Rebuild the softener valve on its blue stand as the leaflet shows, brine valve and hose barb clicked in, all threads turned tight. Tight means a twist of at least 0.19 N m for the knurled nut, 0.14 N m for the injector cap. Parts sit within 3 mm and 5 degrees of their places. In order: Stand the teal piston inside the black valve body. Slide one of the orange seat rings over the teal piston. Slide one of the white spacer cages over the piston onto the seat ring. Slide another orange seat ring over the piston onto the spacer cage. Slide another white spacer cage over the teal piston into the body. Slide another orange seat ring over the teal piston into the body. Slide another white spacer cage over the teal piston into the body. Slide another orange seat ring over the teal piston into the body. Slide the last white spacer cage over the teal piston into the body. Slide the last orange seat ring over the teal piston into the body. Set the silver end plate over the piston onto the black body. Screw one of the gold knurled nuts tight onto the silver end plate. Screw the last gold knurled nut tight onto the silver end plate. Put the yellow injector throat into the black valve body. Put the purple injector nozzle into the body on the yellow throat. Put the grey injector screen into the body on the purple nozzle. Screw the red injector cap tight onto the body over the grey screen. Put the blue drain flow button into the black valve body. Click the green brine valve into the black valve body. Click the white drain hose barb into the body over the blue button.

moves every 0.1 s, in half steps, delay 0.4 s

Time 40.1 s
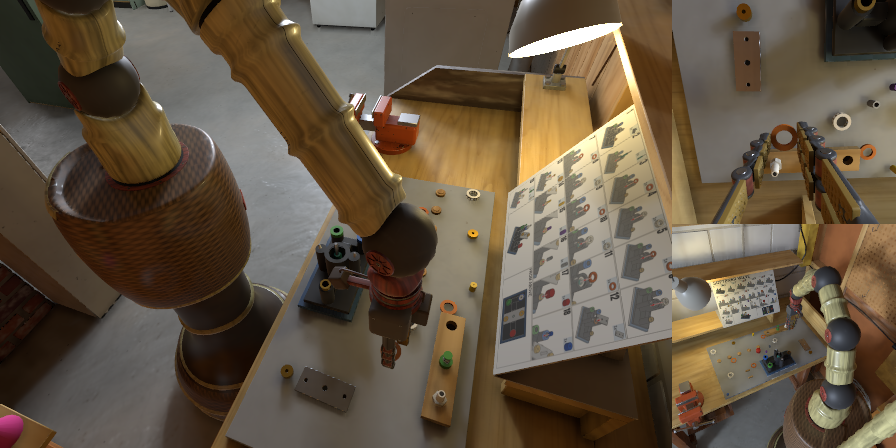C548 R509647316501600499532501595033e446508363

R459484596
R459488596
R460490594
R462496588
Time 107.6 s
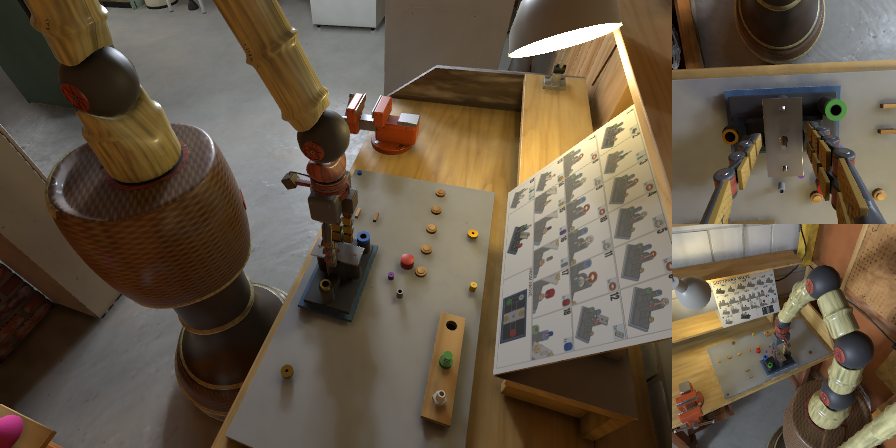C548 R486652371500600500532500595058e436493390

R485464478500480500500
R478478456500470500500
R468494432500456500500
R461508414500444500500
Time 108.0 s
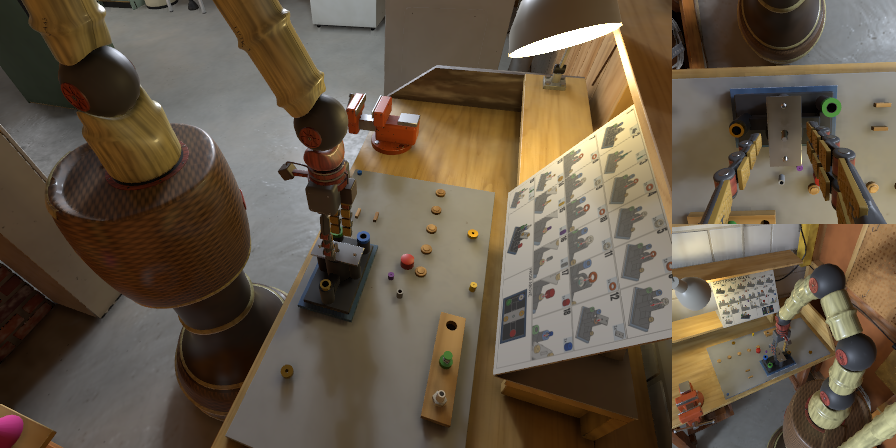C548 R486645371500600500530500595058e432490391

R455520407500438500500
R455528407498436499500
R455534411497436501500
R456542414497436501500
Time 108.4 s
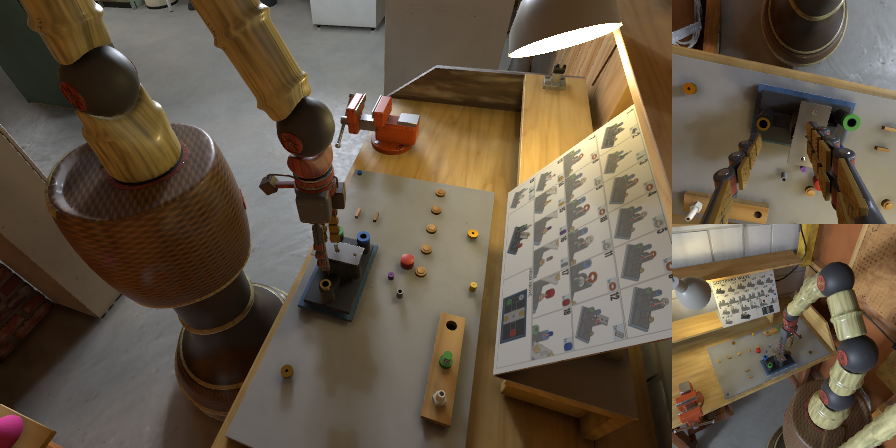C548 R482641362500600500509500600058e427487388

R457548417497436501500
R458552419496438498500
R462556425496440498500
R467558436497444501500
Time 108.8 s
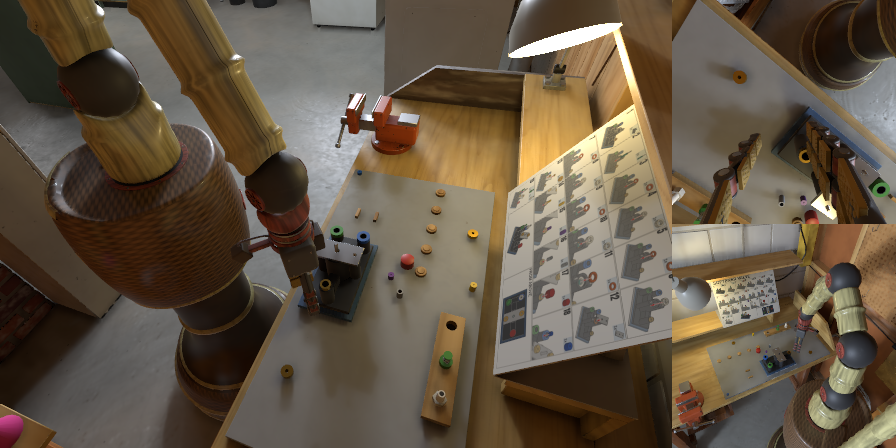C548 R472649339500600501456499590058e427492375

R475548452497454501500
R483536469496468498500
R491518485496484498500
hold
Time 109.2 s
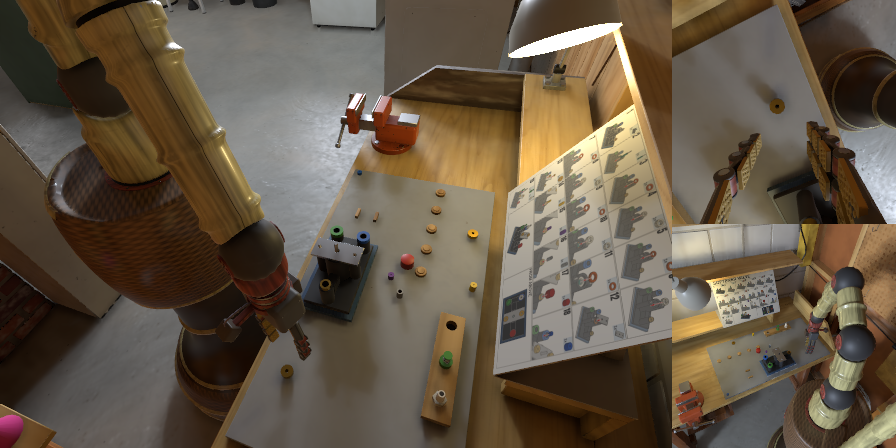C548 R465659323501600501424500565058e427501361

hold
hold
R497512501500500500477
R496526500
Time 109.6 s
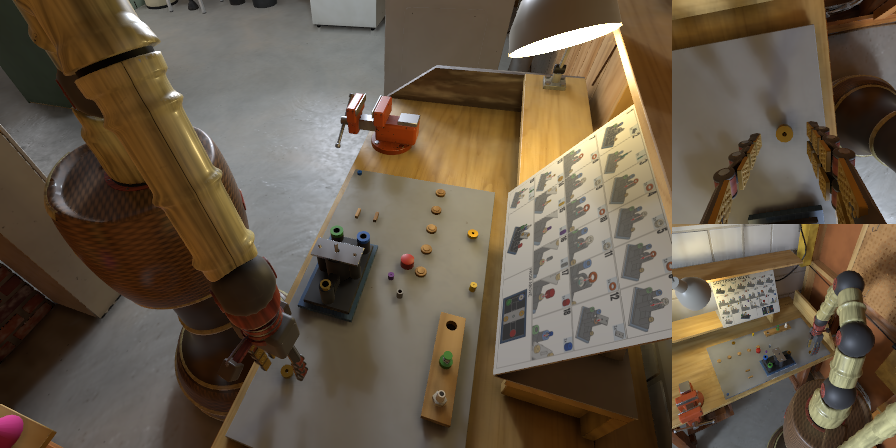C548 R461668315500600500410500544058e428508354

R496528500
R497518501
R497508503
hold
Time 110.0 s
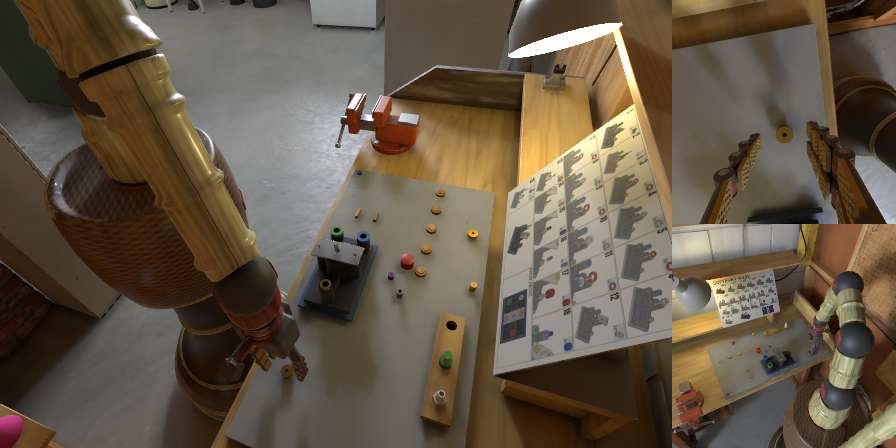C548 R461670315500600500410500544058e429508353

hold
hold
hold
hold
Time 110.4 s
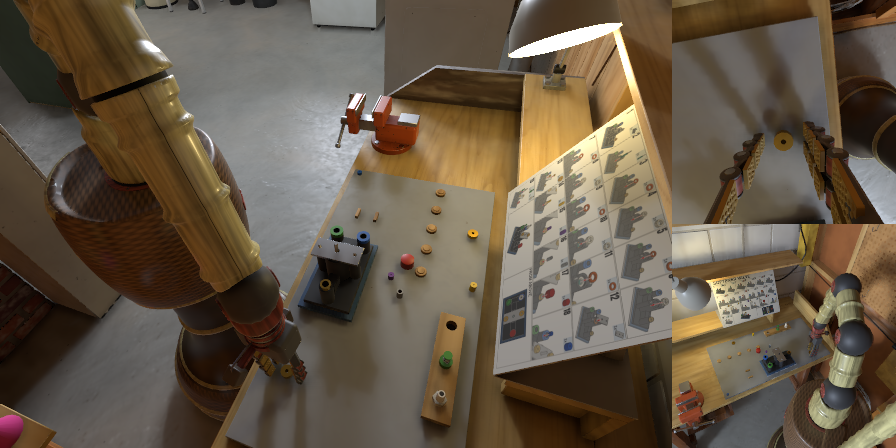C548 R461674315500600500410500544045e430512351

R498496499500500500482
hold
hold
hold
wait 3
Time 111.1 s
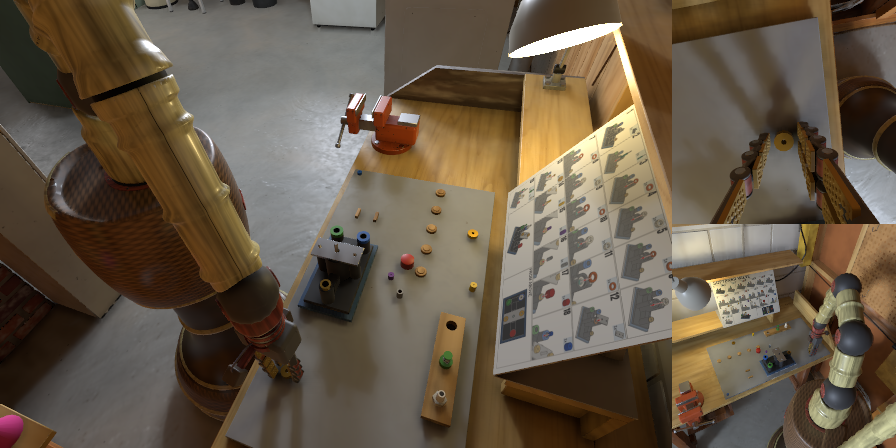C548 R461674315500600500410500544035e430512351

hold
R499496502500500500493
R499496502500500500504
hold
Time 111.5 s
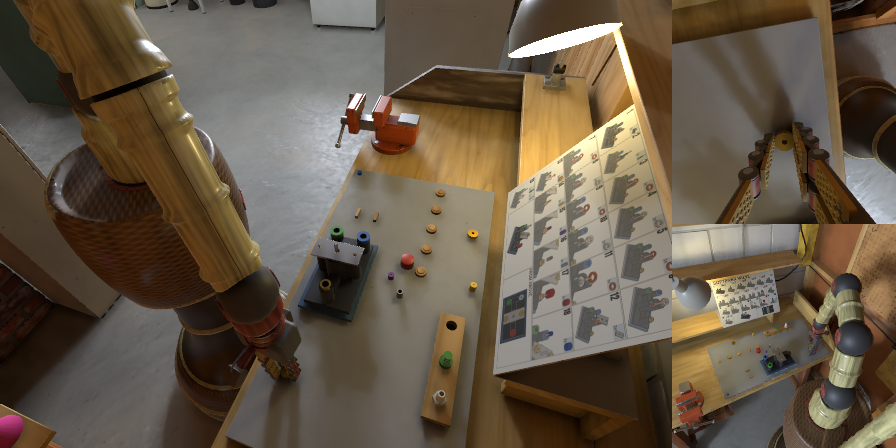C548 R461674315500600500410500544023e430512351

hold
hold
hold
hold
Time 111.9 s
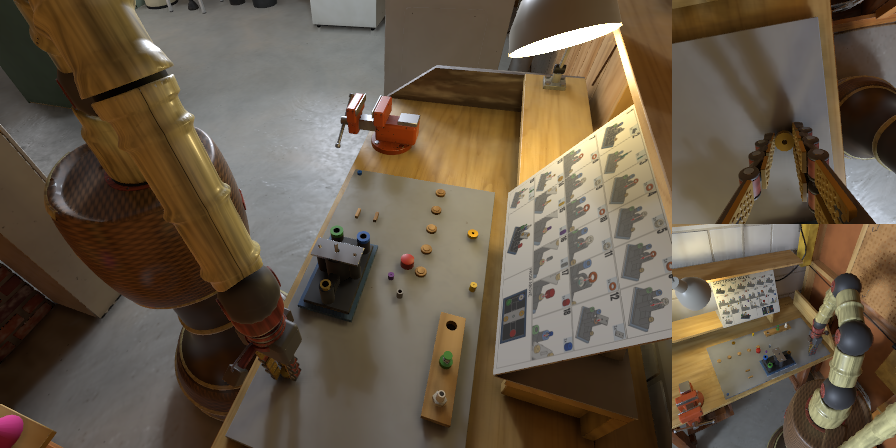C548 R461674315500600500410500544022e430512351

hold
R497480503500492500500
R499460506500484500500
R504438521500472500500
R508426538500460500500
R512424558500450500500
R517430572502446501500
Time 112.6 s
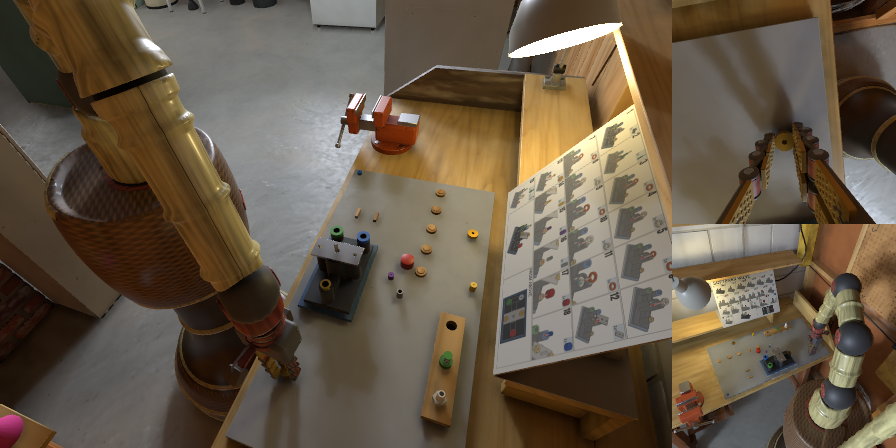C548 R461673315500600500409500542022e430511352

R521440583502444501500
R523448588502444501500
R525458593503444499500
R526464596503444499500
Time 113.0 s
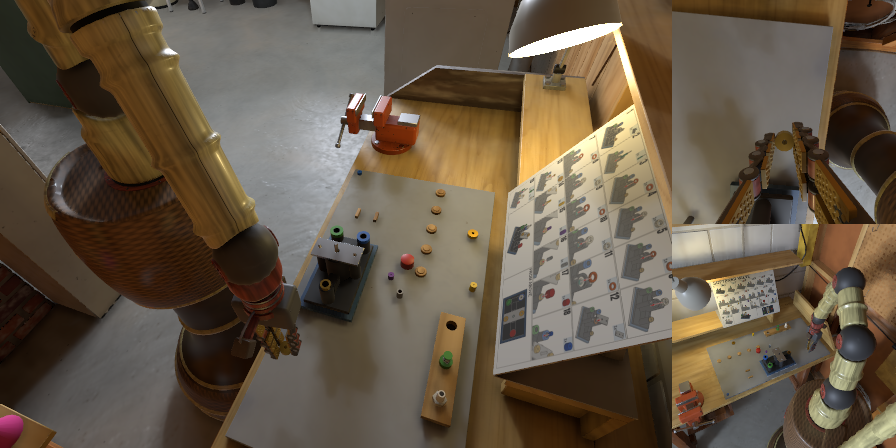C548 R463659323500600499401500515022e426500362

R525472600503444499500
R525482600503444499500
R524494597502446501500
R523502588502450501500
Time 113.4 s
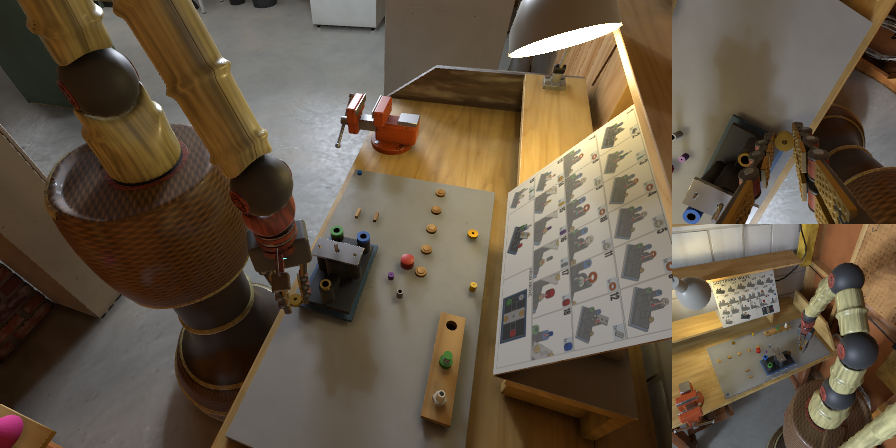C548 R467649339500600499402499478022e424490377

R518506569503460499500
R512510549503472499500
R504506526503486499500
R499500508503496499500
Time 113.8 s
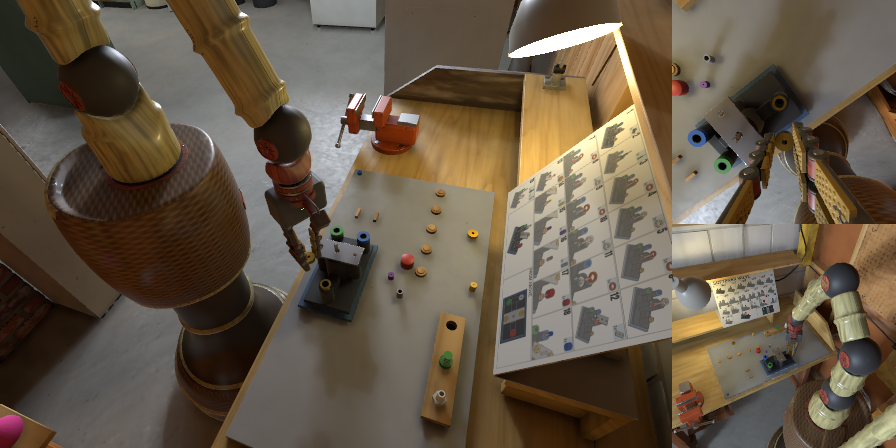C548 R473644361500600499420499440022e424486389

R497498501
hold
hold
hold
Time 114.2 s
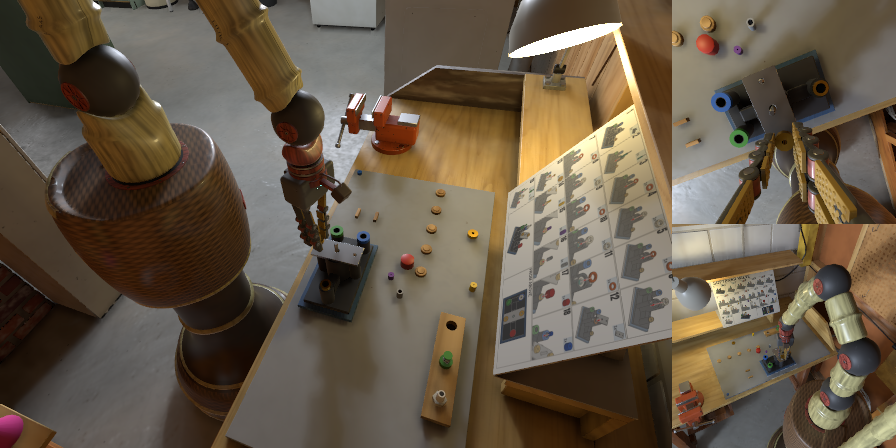C548 R477646374500600499439499421022e427487393

R497504501
R497510501
R497510501
R497508501
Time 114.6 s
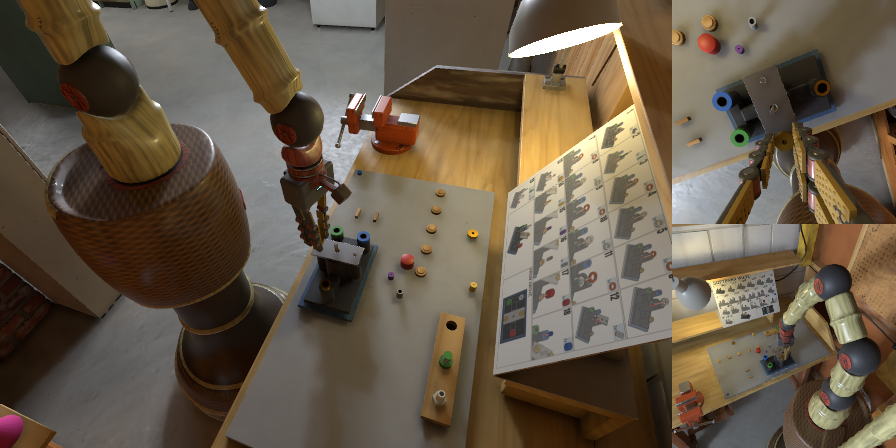C548 R477646374500600500439500421022e427487393

R497504501
hold
hold
R497498501500524500490
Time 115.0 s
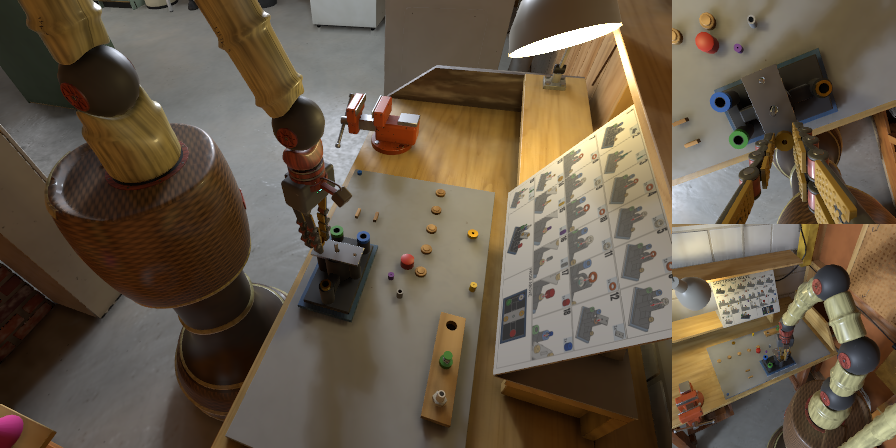C548 R477648374500600500439500421022e428488393

R497498501500550500500
R497498501500576500500
R497498501500594500500
R497498501500602500500
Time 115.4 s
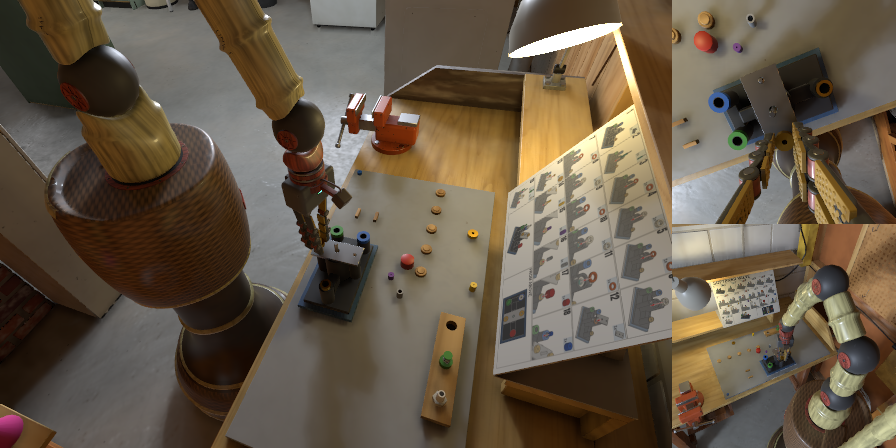C548 R477649374500600500439500421022e429489392

R497500501500606500500
R497498501500606500500
R497498501500604500500
R497498501500604500500
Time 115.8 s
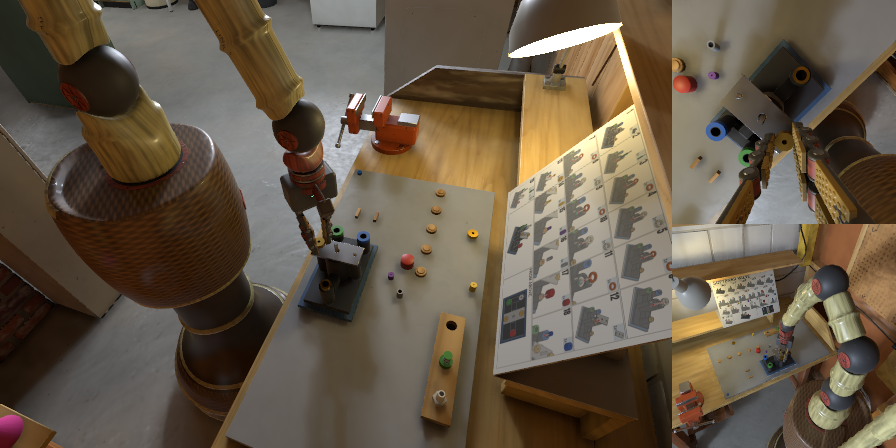C548 R477649374500600500407500463022e429489392

R497498501500606500500
R497498501500606500500
R497498501500604500500
R499498502500604500500
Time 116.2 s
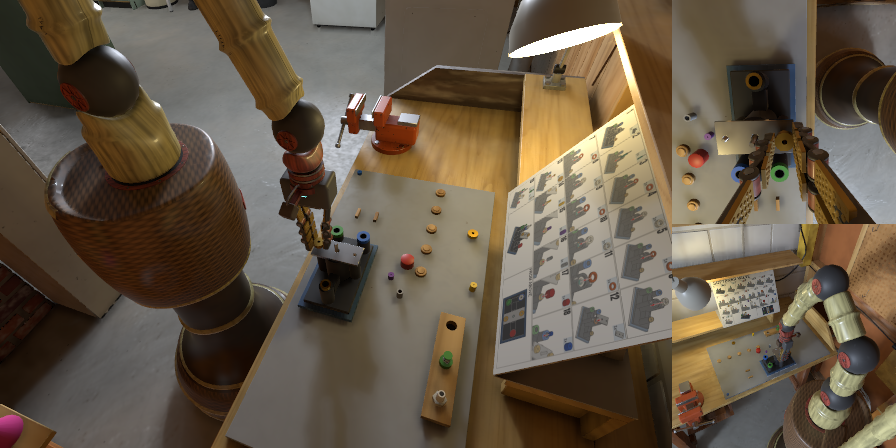C548 R477649374500600500405500531022e429489392

R499498502500606500500
R499498502500606500500
R499498502500606500500
R499498502500604500500
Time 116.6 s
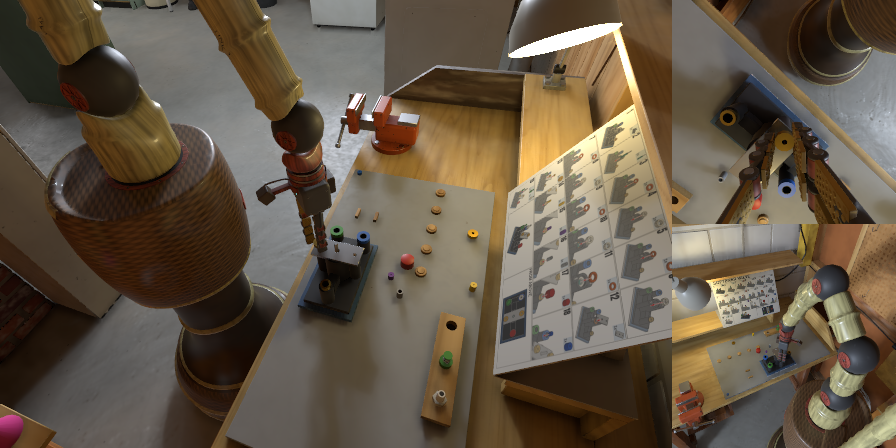C548 R476649374500600500464500593022e429489392

R499498502500604500500
R499498502498606499500
R499498502498606499500
R499498502500604500500
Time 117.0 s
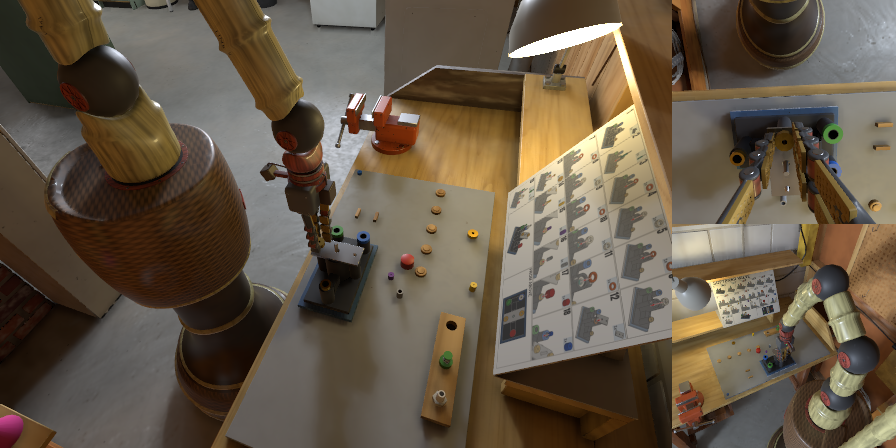C548 R476649374500600500542500591022e429489392

R499498502500604500500
R499498502500606500500
R500498500498606499500e499506502
R500498500498606499500
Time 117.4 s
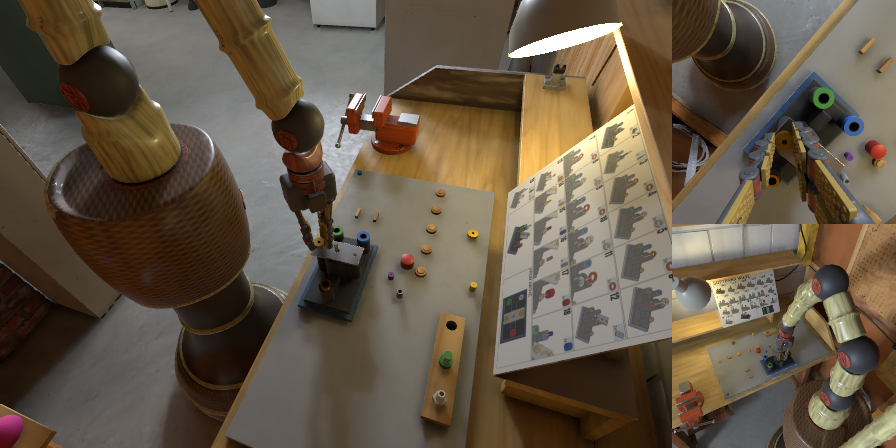C548 R476649374500600500590500543022e429489392

R500498500500604500500
R498498499501604498500
R498498499499606497500
R498498499498606499500
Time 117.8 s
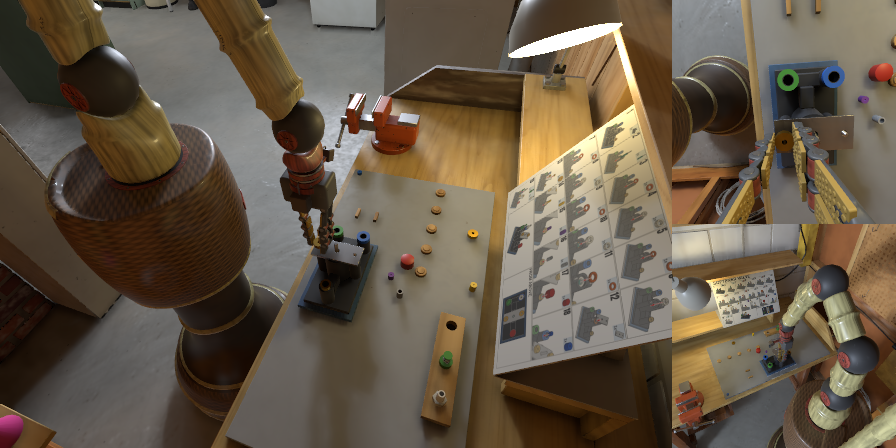C548 R476649374500600500594500465022e429489392

R498498499500598500500
R498498499500560500500
R497498501498520499500
hold
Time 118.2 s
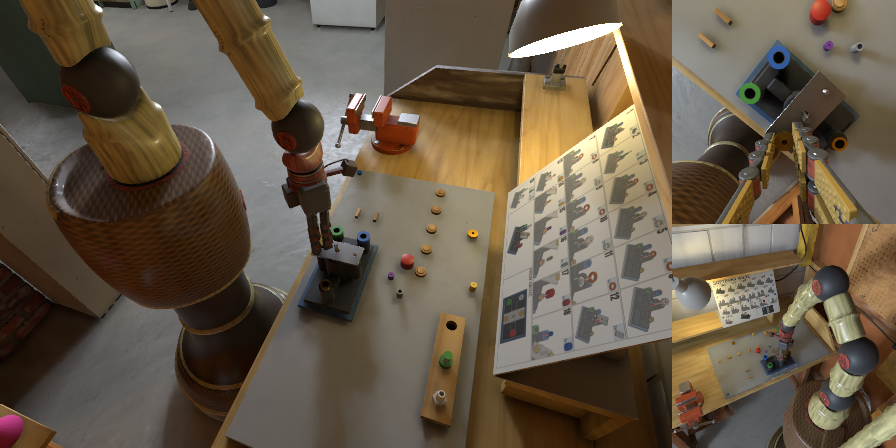C548 R476649374500600500532500405022e429489392

R497498501500500500500
hold
hold
R498498499500498500510
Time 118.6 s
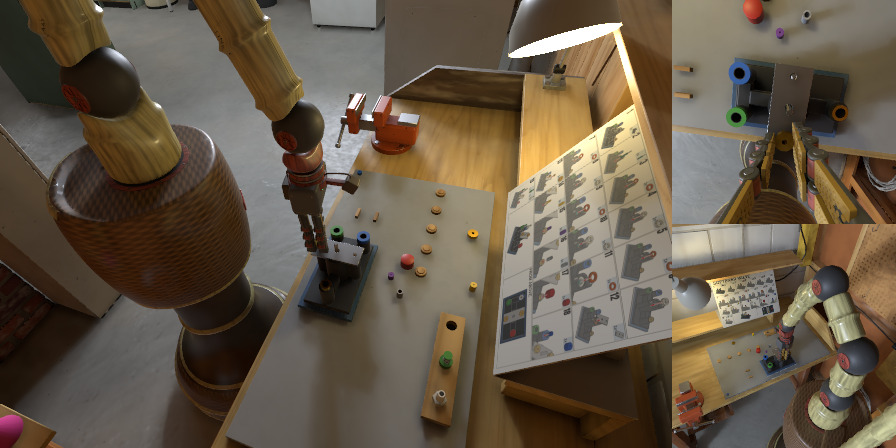C548 R477649374500600500485500401022e429489392

R498498499500496500507
R497498501500492500500
R497498501500482500500
R497498501500462500500
R497498501500442500500
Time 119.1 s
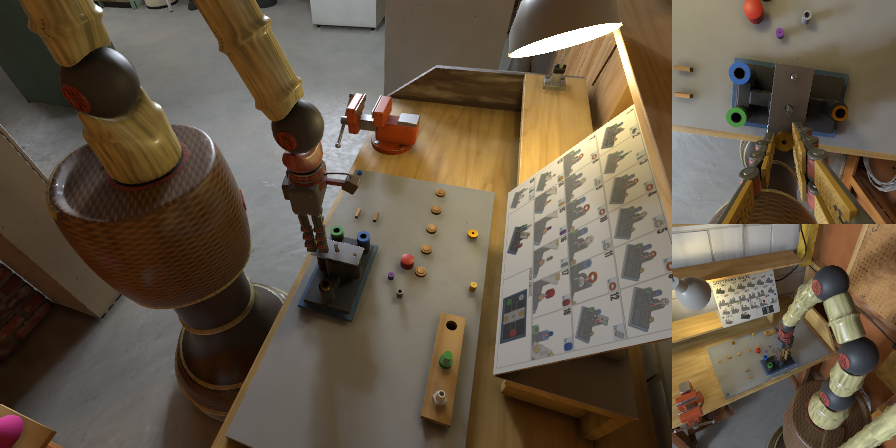C548 R477649374500600500486500401022e429489392

R497498501500420500500
R497498501498404499500
R497496501500398500500
R497496501500398500500
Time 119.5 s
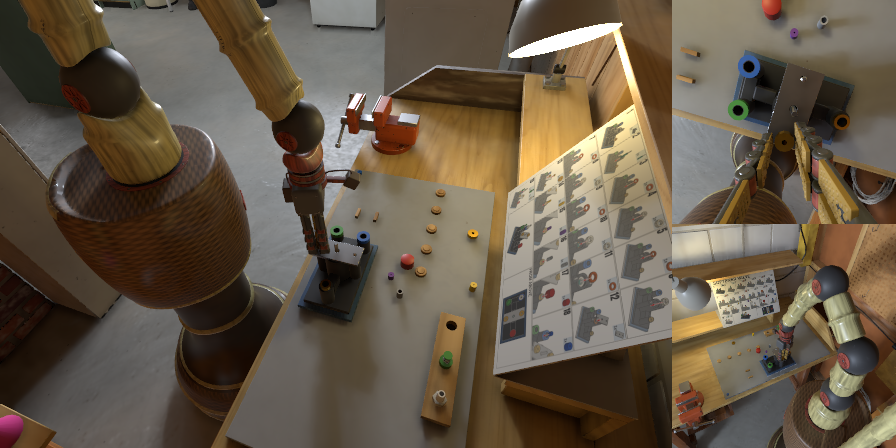C548 R477649374500600500507500400029e429489392

R497496501500396500500
R497496501500396500500
R497496501500396500500
R497498501500396500500
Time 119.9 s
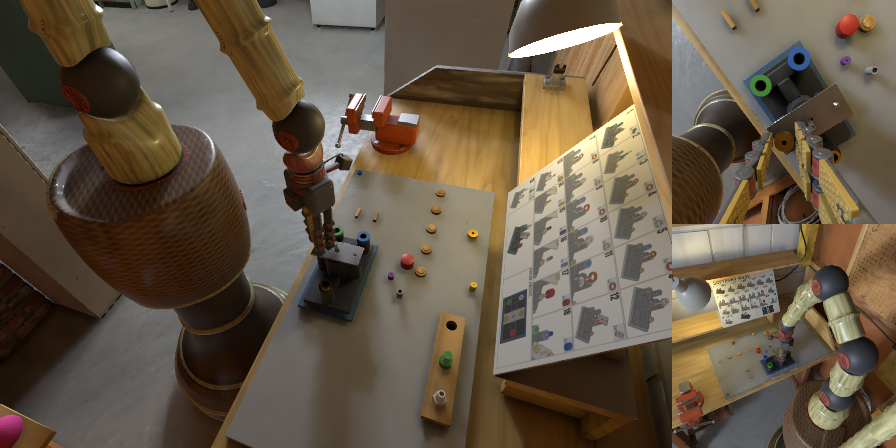C548 R477649374500600500571500430029e429489392

R497498501500396500500
R497496501500398500500
R497496501500398500500
R498496499500396500500
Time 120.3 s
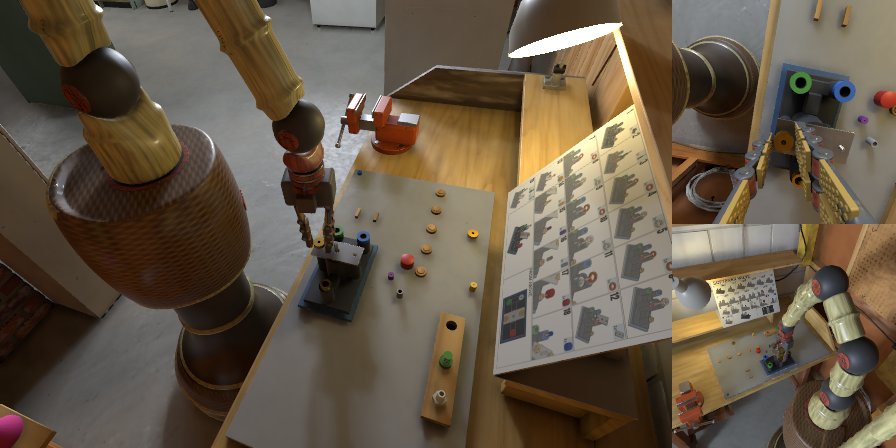C548 R476649374500600500600500501029e429489393

R498498499500396500500
R497498501500396500500
R497496501500396500500
R497496501500396500500
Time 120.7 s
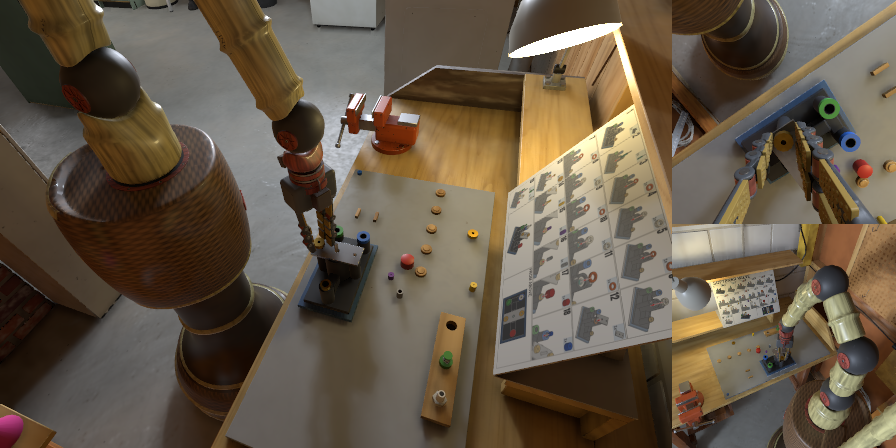C548 R476649374500600500571500571029e429489393

R498496499500396500500
R497496501500396500500
R499496502500398500500
R497498501500398500500
